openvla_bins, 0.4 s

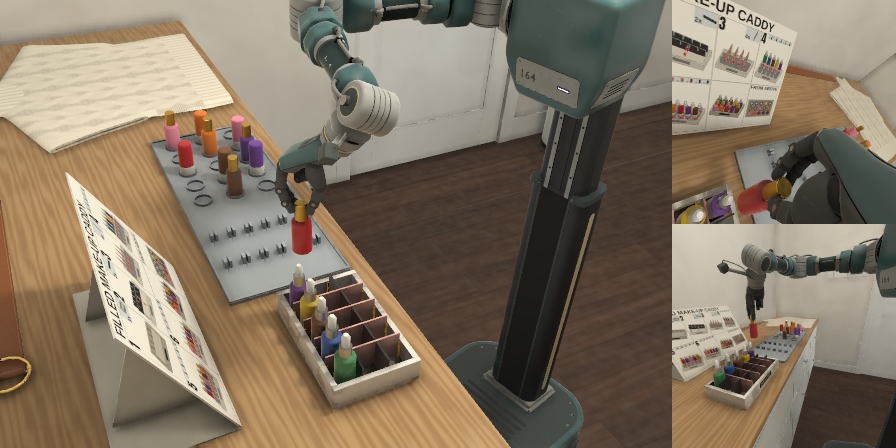R -57 -31 1169, -1 80 60, -92 -25 31, 14, tips 15 32 124, 24 61 125, 6 62 125, -10 42 56, -22 41 51. Base. Camera 913, 2 -80 -60

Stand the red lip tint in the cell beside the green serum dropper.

171 169 78 128 128 128 1 128 128 128 128 128 128 128 128 128 128 128 128 128 128 128 128 128 128
